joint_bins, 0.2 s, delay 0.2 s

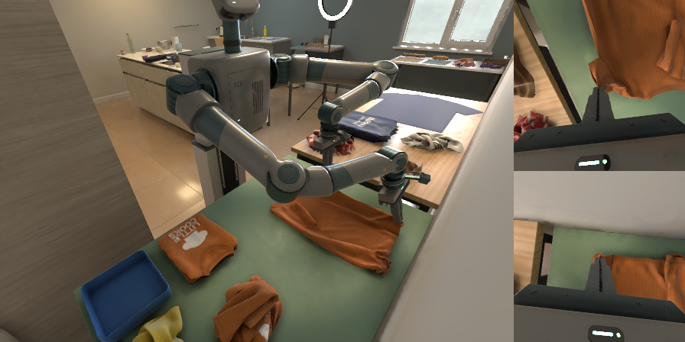R joints 65 -1 -75 67 52 -75 66, 713 144 62, 28 21 -94, 0 -98 -22, 2. L joints 87 38 -108 139 73 -86 91, 399 184 113, 3 11 -99, -18 -98 -12, 3. Torso joints 718. Base. Camera 782 -616 699, -59 57 -57, 72 70 -4

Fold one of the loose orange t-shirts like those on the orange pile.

129 116 122 111 124 127 125 0 123 139 119 122 118 143 101 0 128 128 128 128
